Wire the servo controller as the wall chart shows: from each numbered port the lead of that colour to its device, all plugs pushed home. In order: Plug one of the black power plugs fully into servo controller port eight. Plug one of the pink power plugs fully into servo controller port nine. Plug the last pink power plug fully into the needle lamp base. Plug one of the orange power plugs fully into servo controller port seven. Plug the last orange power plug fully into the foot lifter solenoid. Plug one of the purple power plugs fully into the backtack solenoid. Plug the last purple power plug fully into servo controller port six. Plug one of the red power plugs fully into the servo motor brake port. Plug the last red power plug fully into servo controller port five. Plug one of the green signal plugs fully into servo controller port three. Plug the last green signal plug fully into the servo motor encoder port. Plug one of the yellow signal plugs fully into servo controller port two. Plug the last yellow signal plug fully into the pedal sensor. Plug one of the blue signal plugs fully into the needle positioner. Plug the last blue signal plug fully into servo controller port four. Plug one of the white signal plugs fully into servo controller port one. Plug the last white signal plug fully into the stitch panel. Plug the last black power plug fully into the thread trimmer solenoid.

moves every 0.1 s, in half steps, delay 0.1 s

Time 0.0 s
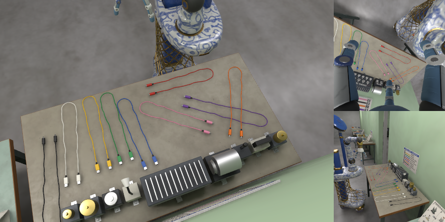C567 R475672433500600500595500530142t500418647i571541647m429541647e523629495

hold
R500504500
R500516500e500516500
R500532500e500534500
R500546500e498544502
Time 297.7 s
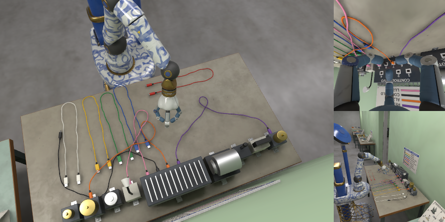C567 R506747343496583445582471451030t500477633i520512633m480511633e457655427

R488510555500536500500
R486512553500536500500
R486512553502536500500
R488514553502536502500
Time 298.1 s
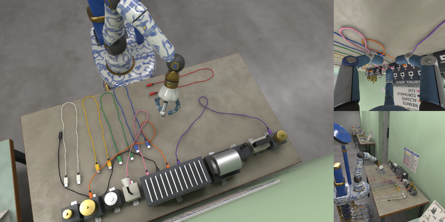C567 R503749353484583447569471434030t500477633i520512633m480511633e458655429

R488514553502536502500
R486514553502536500500
R486514553502536500500
R486516553500536500500
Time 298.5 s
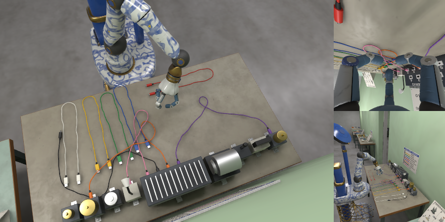C567 R500752366469583455547472416030t500477633i520512633m480511633e460655430

R488518553500536500500
R486518551502534500500
R484520551502534500500
R484522551502536500500
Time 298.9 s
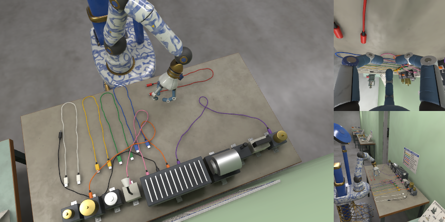C567 R496755378458583464523471407030t500477633i520512633m480511633e463656430

R482526550502536500500
R481530546502534500500
R482532533502526500500
R485530519502516500500
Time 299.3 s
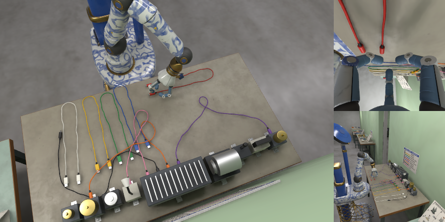C567 R493760388451584474502472404030t500477633i520512633m480511633e465656430

R491518509
R496506502500502500500
hold
hold
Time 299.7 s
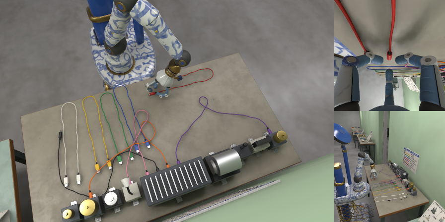C567 R490765392449584480492472404030t500477633i520512633m480511633e467657429

Rm510494503
Rm511494503
Rm519489485
Rm519489484
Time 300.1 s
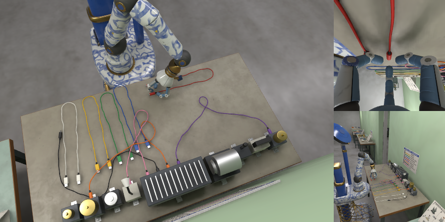C567 R490765392449584480492472404024t500477633i520512633m488506635e467657429

Rm517490482
Rm514492480
Rm512493479
Rm510495481
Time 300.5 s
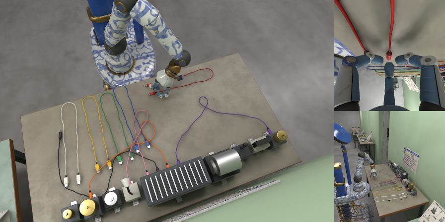C567 R490765392449584480492472404021t500477633i520512633m508495614e467657429

hold
Rm503498494
hold
hold
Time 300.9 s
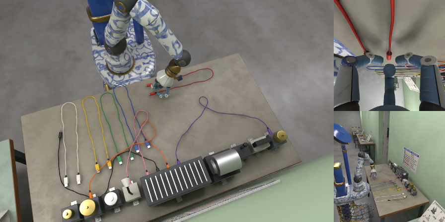C567 R490765392449584480492472404028t500477633i520512633m518490596e467657429

R488504499
R480510498500498500500
R480518496
R488520497
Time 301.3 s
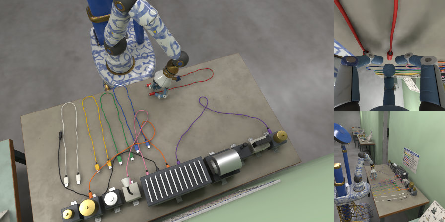C567 R487767391449584480493472404029t500477633i520512633m518490595e466657429

R494520498
R498516500
hold
R500502500
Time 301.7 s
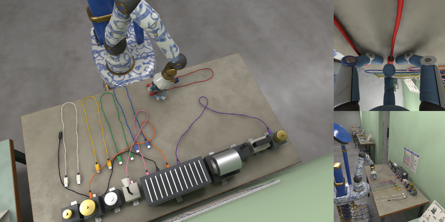C567 R486770391449584479493472404028t500477632i520512633m518490595e468658427

hold
hold
hold
Rt500507506i489493503
Rt500516507
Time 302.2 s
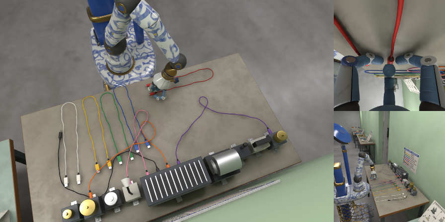C567 R486770391449584479493472404028t500478632i520512633m518490595e468658427

Ri492495503
Ri495496500
Rt500503501i494492497
Ri494491495
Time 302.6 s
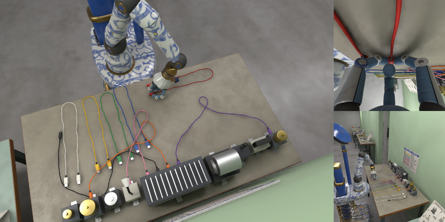C567 R486770391449584480493472404016t500490639i513511639m518490595e468658428

Rt500501500
Ri494491495
hold
Rt500502500i494492496
